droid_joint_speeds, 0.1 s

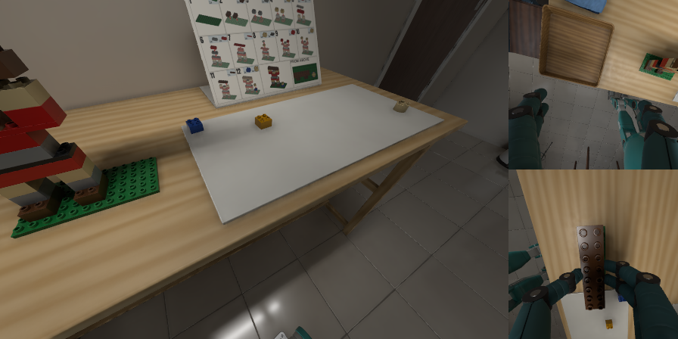R joints 115 23 -85 72 103 -84 86, 490 75 963, 0 -1 -100, 97 -24 0, 25, tips 0 -22 145, 12 20 146, -12 21 146. L joints 106 93 -67 96 -72 106 -60, 441 400 1124, 0 0 -100, 0 -100 0, 126, tips 0 75 145, 12 -74 147, -12 -74 147. Torso joints 454. Base. Head -39 46. Camera 169 -51 999, 54 -44 -72, -63 -78 0

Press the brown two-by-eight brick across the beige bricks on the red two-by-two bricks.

[-0.03, 0.01, -0.01, 0.04, -0.02, 0.03, 0.02, 0.92, 0.000, 0.000, 0.000, 0.000, 0.000, 0.000, 0.000, 0.000, 0.000, 0.00, 0.00, 0.00, 0.01, 0.00, 0.00, 0.01, 0.00, 0.000, 0.000, 0.000, 0.000, 0.000, 0.000, 0.000, 0.000, 0.000, 0.000, 0.000, 0.000, 0.00, 0.00, 0.00]
